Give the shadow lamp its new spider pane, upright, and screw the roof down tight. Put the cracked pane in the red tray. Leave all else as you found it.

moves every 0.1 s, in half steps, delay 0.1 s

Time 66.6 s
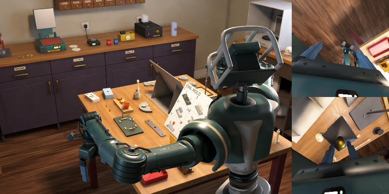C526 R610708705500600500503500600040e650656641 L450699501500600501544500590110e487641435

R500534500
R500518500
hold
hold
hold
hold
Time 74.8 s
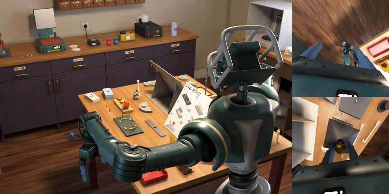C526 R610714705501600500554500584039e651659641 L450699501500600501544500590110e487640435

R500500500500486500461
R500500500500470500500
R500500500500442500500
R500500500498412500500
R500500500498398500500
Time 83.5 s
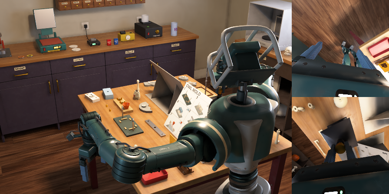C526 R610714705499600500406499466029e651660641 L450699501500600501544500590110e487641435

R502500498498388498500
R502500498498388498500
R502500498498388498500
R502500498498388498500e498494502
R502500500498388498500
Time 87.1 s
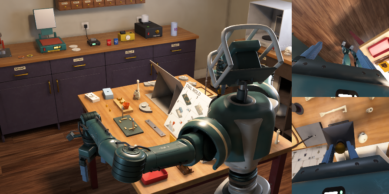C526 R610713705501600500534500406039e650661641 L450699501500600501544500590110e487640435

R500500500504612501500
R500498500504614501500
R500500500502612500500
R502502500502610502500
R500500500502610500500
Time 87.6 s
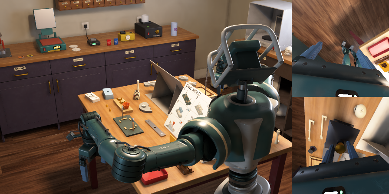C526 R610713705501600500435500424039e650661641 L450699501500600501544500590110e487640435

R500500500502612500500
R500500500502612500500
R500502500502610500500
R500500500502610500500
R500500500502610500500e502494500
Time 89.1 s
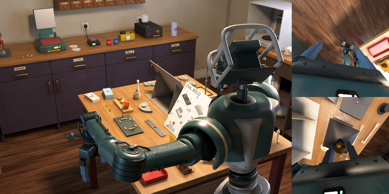C526 R610714705500600500553500585039e651661641 L450699501500600501544500590110e487640435

hold
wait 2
R498502500
hold
R498500498
hold
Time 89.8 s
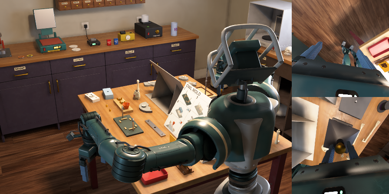C526 R610714705500600500553500585039e650661641 L450699501500600501544500590110e487640435

hold
hold
R500500502500488500461
R500500500500470500500
R500500500500438500500
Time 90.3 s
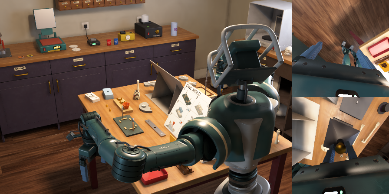C526 R610714705500600500548500588031e651661641 L450699501500600501544500590110e487640435

R500500498498406500500
R500500498498390500500e500494500 Le500502500
R500500498496390497500
R500500500496390497500
R500500500496388499500
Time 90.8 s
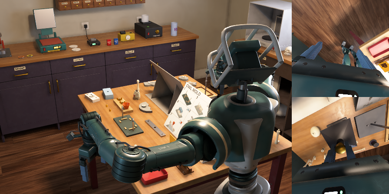C526 R610713705500600501462500592029e651661641 L450699501500600500544500590110e487640435

R500500500496388499500
R500500500496388497500
R500500500498388498500
R500500500498388498500
R500500500496390497500
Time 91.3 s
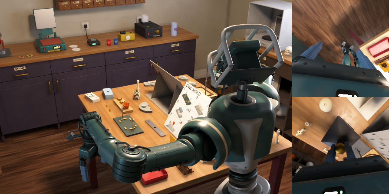C526 R610713705499600501401499513029e651661641 L450699501500600501544500590110e487640435

R500500500496388497500
R500500500498390498500e500494502
R500500500498388498500
R500500500498388498500
R500500500498388498500
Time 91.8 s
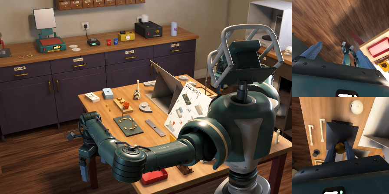C526 R610713705500600500447500415029e651661641 L450699501500600501544500590110e487640435

R500500500498388498500
R498500500498388498500
R498500500498390500500
R498500500496388499500
R498500498496388499500
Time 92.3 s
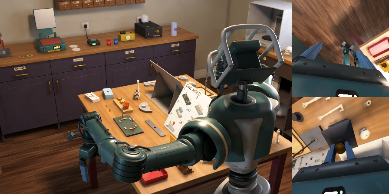C526 R610713705500600501537501407029e651661641 L450699501500600501544500590110e487640435

R498498498496388499500
R500498498496388497500
R500496498496390497500e495494503
R500496498496390497500
R500496498496396497500
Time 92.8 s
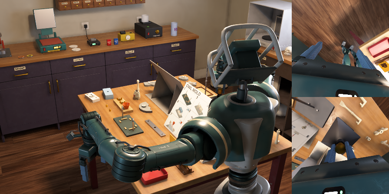C526 R610713705499600500599501485029e651661641 L450699501499600501544500590110e487640435

R500496498498432498500
hold
hold
hold
R500498498500500500500
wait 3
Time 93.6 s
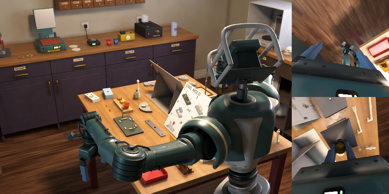C526 R610713705499600500597501525029e651661641 L450699501500600500544500590110e487640435

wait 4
R500498498500512498510
R500496498500528498500
R500496500500560498500
R500498502502588500500
R500502500502602500500
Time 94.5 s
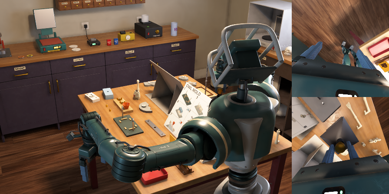C526 R610713705500600500600500493039e651661641 L450699501500600501544500590110e487640435

R500502500502604500500
R500500500502602500500
R500500500502602500500
R500500500502602500500
R500500500502602500500
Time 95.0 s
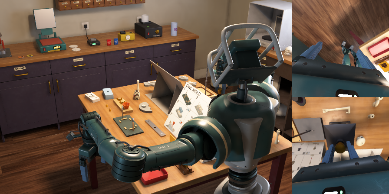C526 R610713705501600500551499414039e650661641 L450699501500600501544500590110e487640435

R500500500502604500500
R500502500504604501500
R500502500504604501500e504496499
R500500500502604502500
R500500500502604502500
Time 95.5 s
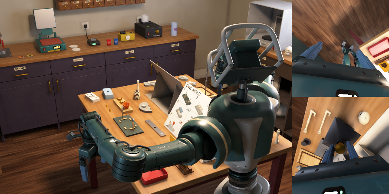C526 R610713705500600500449500414039e651661641 L450699501500600501544500590110e487640435

R500500500502604500500
R500500500502602500500
R500500500502602500500
R500500500502602500500
R500500500502604500500
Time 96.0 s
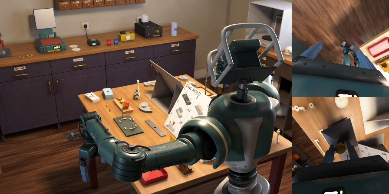C526 R610713705500600500400500493039e651662641 L450699501500600501544500590110e487640435

R500502500502604500500
R500502500502602500500e502492500
R500500500502602500500
R500498500502604500500
R500502500502604500500
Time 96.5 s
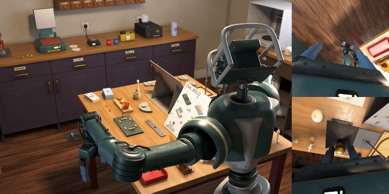C526 R610713705500600500431500572039e651661641 L450699501500600501544500590110e487640435

R500502500502604500500
R500500500502604502500
R500500500502598500500
R500500500502560500500
R500500500500522500500
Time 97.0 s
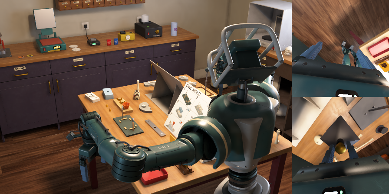C526 R610713705501600500514500599039e651661641 L450699501500600501544500590110e487640435

hold
hold
R500500500500488500461
R500500500500470500500
R500500500500440500500
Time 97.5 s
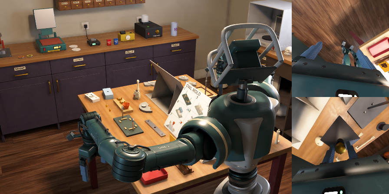C526 R610713705500600500512500599032e651661641 L450699501500600501544500590110e487640435

R500500500498412500500
R500500500498398500500
R500500500498398500500
R500500500496398497500
R500500500496396497500
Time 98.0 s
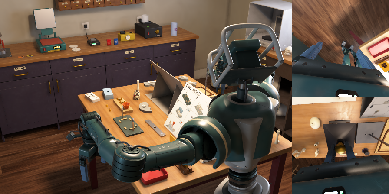C526 R610713705500600501434499575029e651662641 L450699501500600501544500590110e487640435

R500500500496396497500
R500500500496396497500
R500500500496396497500e498492502
R500500500498396498500
R500500500498398498500
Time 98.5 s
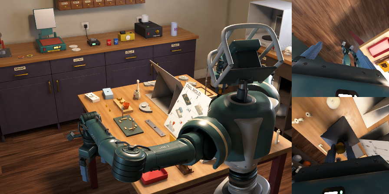C526 R610713705499600500401499488029e651661641 L450699501500600501544500590110e487640435

R500500500498396498500
R500500500498394498500
R500500500498396498500
R500500500498398498500
R500500500498398498500
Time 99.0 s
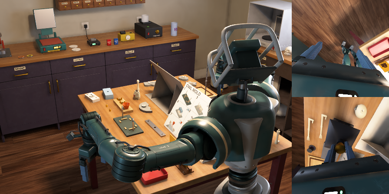C526 R610713705499600500462500407029e651661641 L450699501500600501544500590110e487640435

R500500500498396498500
R500500500498396498500
R500500500498396498500
R500500500496396497500
R500498500496396497500
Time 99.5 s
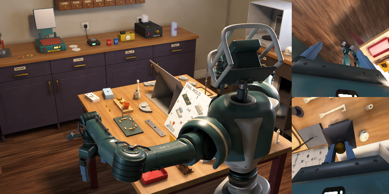C526 R610713705500600501546501411029e651661641 L450699501500600501544500590110e487640435

R500498500496396497500
R500498500496394499500
R500498500498396500500e502492500
R500496500498396500500
R500496500498406500500
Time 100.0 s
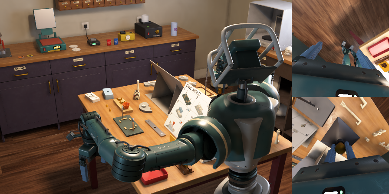C526 R610713705500600500599500488029e651661641 L450699501500600501544500590110e487640435

R500498498498440500500
R500498500500478500500
R500498500500496500500
hold
hold
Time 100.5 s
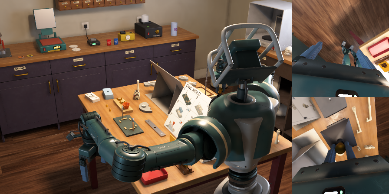C526 R610712705500600500597500525029e651661641 L450699501500600501544500590110e487640435

R500484500
R502468498
R513460496
R530466491
R558482487
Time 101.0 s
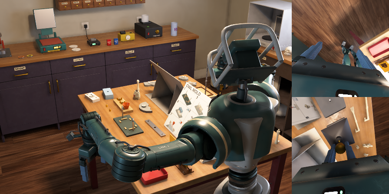C526 R612706704500600500597500525029e651659640 L450699501500600501544500590110e487640435

R581498481500502500500
R592520477500506500500
R588538476500512500500
R579552478500518500500
R573564481500522500500
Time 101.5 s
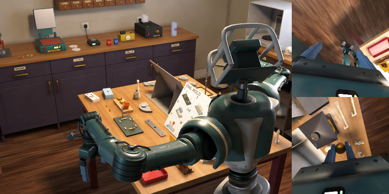C526 R633711699500600500598500518029e666659632 L450699501500600501544500590110e487640435

R564574484500522500500
R556582484500520500500
R545586488500518500500
R536590491500516500500
R526594493500516500500
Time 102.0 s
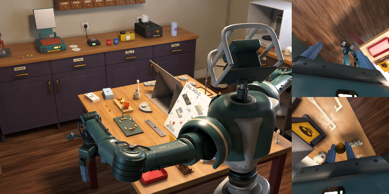C526 R649736695500600500600500498029e673658627 L450699501500600501544500590110e487640435

R520596494500514500500
R511588496500512500500
R507572497500510500500
R502552498
R502534500
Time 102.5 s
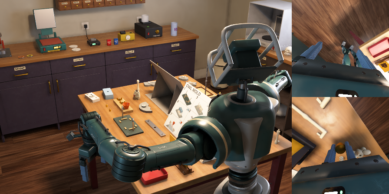C526 R652756694500600499599500488029e668662631 L450699501500600501544500590110e487640435

R500520500
R500516500
R500510500
hold
hold
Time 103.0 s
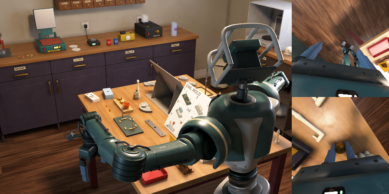C526 R652761694500600500599500488029e666665632 L450699501500600501544500590110e487640435

hold
R500502500
R500504500
R500500500
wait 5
R500500500500500500515
hold
hold
hold
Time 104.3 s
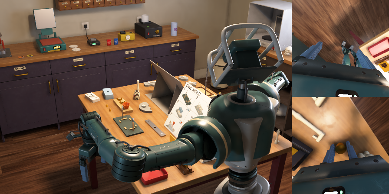C526 R652761694500600500599500488044e666665632 L450699501500600501544500590110e487640435

R500498500
R500490500
R500478500
R498464500
R498450502502502500500
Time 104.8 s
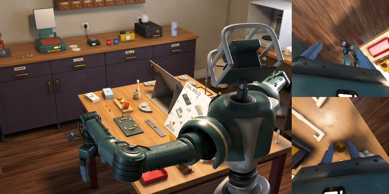C526 R652759694500600499599500488044e667664632 L450699501500600501544500590110e487640435

R495432505502516500500
R488418512500530500500
R477416522500536500500
R470416531500538500500
R460416537500538500500
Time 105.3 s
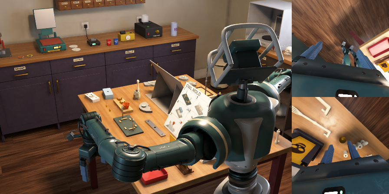C526 R650740697500600500595500470044e671659628 L450699501500600501544500590110e487640435

R451418542500538500500
R445424541500536500500
R440428539502536500500
R434434534502538498500
R430440527500538498500
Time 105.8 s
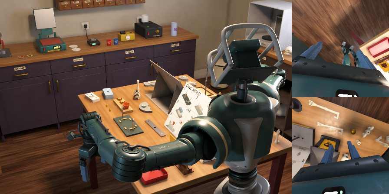C526 R635716708500600500577501436044e658661637 L450699501500600500544500590110e487640435

R426450514500536500500
R424458502502536500500e462486517 Le500500500
R429470487502534500500
R433480475502532500500
R448490474500524500500
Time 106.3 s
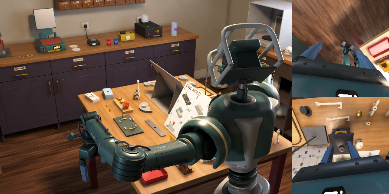C526 R616704708500600500552500414044e649659641 L450699501500600501544500590110e487640435

R468496478500516502500
R486500487500508502500
hold
hold
hold
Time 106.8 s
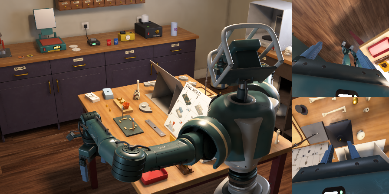C526 R610703704500600500542500409044e650659641 L450699501500600501544500590110e487640435

R500518500500498500494
R500536500
R502554500
R502562500
R502556500
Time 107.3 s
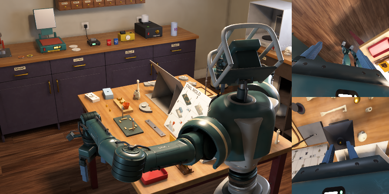C526 R609712705500600500543500410038e650661641 L450699501500600501544500590110e487640435

R500538500
R500518500
hold
R500500500
hold
R500500500498500500492
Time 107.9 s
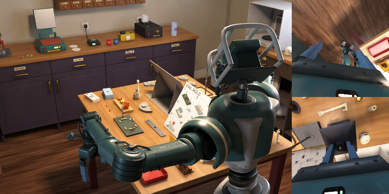C526 R610719705500600500543500410038e651663641 L450699501500600501544500590110e487640435

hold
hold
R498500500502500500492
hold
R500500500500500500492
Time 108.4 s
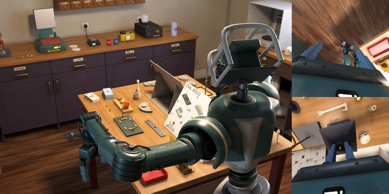C526 R609719705500600500543500410026e650663641 L450699501500600501544500590110e487640435

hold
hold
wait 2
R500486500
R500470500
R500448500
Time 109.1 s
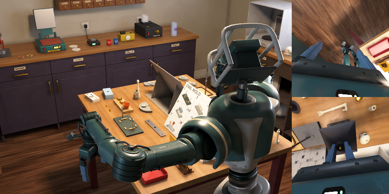C526 R609717705500600500543500410026e650662641 L450699501500600500544500590110e487640435

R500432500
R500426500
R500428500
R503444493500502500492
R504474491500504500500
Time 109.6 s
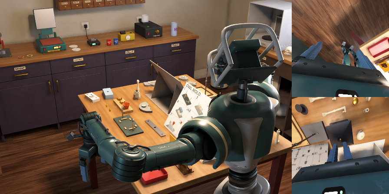C526 R610699704500600500543500410017e650658641 L450699501500600501544500590110e487640435

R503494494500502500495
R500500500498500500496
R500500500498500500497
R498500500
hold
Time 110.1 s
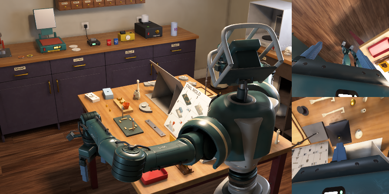C526 R610697703500600499542499409000e650658641 L450699501500600501544500590110e487640435

R500500500500500500538
hold
hold
hold
hold
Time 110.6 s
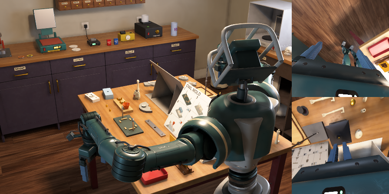C526 R610697703500600499542499409020e650658641 L450699501500600501544500590110e487640435

hold
hold
hold
R500506500
R500518502
R500536502500498500500
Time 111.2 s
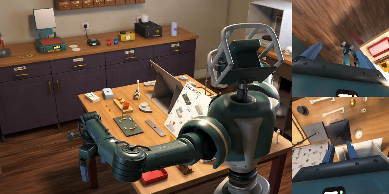C526 R610698703500600499542500409038e650658641 L450699501500600501544500590110e487640435

R497556504500496500500
R497568504500496500500
R499566504
R500558502502498500500
R500542500
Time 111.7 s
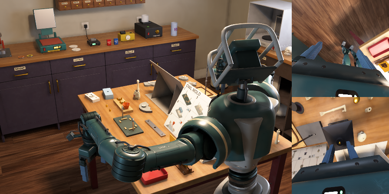C526 R610714704500600499544499410038e651662641 L450699501500600501544500590110e487640435

R500528498500500500500
hold
R500504500
hold
hold
R500498500500500500492
